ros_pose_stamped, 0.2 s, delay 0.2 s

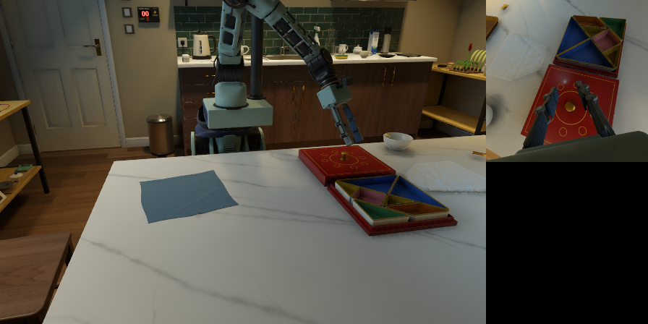R 431 342 124, 51 28 -81, 50 -87 1, 44. Base. Camera 1358 -216 477, -90 18 -40, 20 98 0
pose: {position: {x: 0.4311, y: 0.3416, z: 0.1244}, orientation: {x: -0.920, y: -0.246, z: -0.296, w: 0.073}}
gripper: {position: 0.0440}
base: {forward: 0.0000, left: 0.0000, turn_left: 0.000}

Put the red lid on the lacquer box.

pose: {position: {x: 0.3773, y: 0.3120, z: 0.1053}, orientation: {x: -0.900, y: -0.316, z: -0.283, w: 0.101}}
base: {forward: -0.0001, left: 0.0000, turn_left: 0.000}
